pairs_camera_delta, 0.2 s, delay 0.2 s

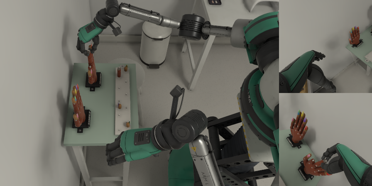R -212 -176 1091, -11 54 84, -91 28 -30, 9, tips 15 36 124, 24 58 125, 6 61 125, -10 43 56, -22 42 51. L -15 156 683, -7 57 82, 100 8 3, 96, tips 15 12 123, 21 -106 124, 4 -106 125, -13 -107 122, -28 -104 102. Base. Camera 1023, 7 -57 -82

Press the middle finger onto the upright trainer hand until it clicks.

R: position x=+0 y=+2 z=+2 grip=-9 thumb thumb_x=+1 thumb_y=+12 thumb_z=-4 index index_x=-1 index_y=-5 index_z=-2 middle middle_x=+0 middle_y=-6 middle_z=-3 ring ring_x=+0 ring_y=+0 ring_z=+0 little little_x=+0 little_y=+0 little_z=+0 | L: position x=+0 y=+0 z=+0 | base forward=+0 left=+0 turn_left=+0.0
